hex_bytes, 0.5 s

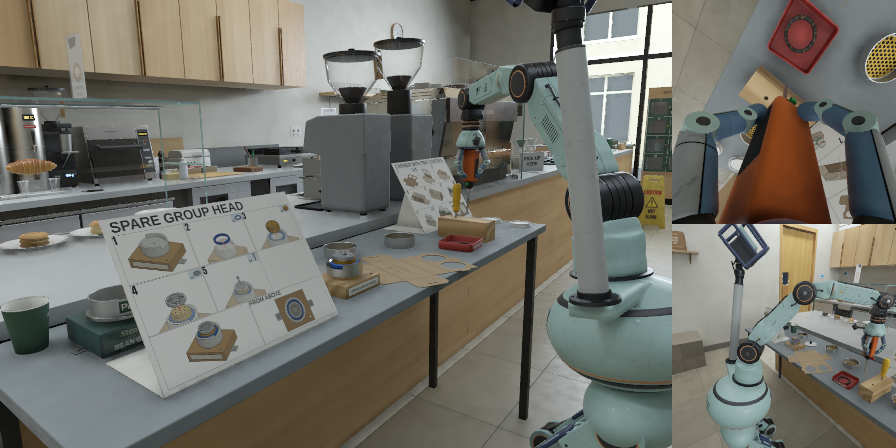R 451 165 1661, -1 100 -2, -84 0 54, 41, tips 0 -27 144, 23 10 144, -27 18 146. Base. Camera 400, -1 19 98, 100 3 0

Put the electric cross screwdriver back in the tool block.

5517818808047E7850D10800800800807815817800800800800800800
